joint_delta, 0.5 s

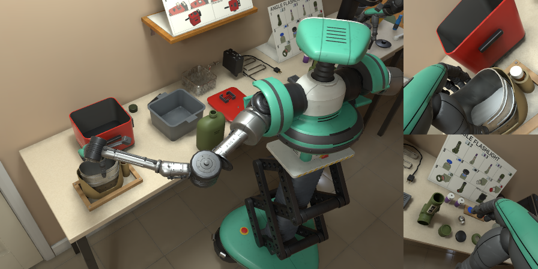R joints -64 68 107 115 96 -90 5, 323 -491 1183, 0 0 -100, 100 0 0, 96, tips 15 -12 123, 21 106 124, 4 106 125, -13 107 122, -28 104 102. L joints 117 122 -96 69 102 -73 -52, 190 762 987, 0 2 -100, -100 -8 0, 75, tips 15 -2 124, 21 -92 125, 4 -91 125, -13 -92 122, -27 -88 109. Torso joints 279. Base. Camera -679 792 1985, 62 -31 -72, -41 -91 3

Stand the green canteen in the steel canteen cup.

L466551571676510442563489t500491500i500508500m500507500r500506500l500503501 B500500500
